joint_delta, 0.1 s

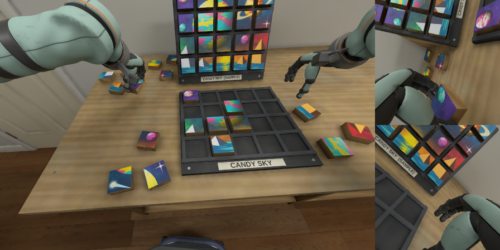R joints 92 82 -50 109 102 -95 79, 603 -269 86, 0 0 -100, 100 1 0, 61, tips 12 2 104, 18 76 106, 3 76 106. L joints 109 72 -68 113 96 -101 75, 602 198 86, 10 33 -94, -96 29 0, 45, tips 13 -9 105, 18 -66 105, 3 -66 106. Torso joints 98. Base. Head 4 32. Camera 257 4 333, 61 7 -79, 7 -100 -3

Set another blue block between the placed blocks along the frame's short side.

R499499500498499501499501t500500500i500500500m500500500 L500498500498499500499485t501482498i500511499m500507499 B496553443 E500500
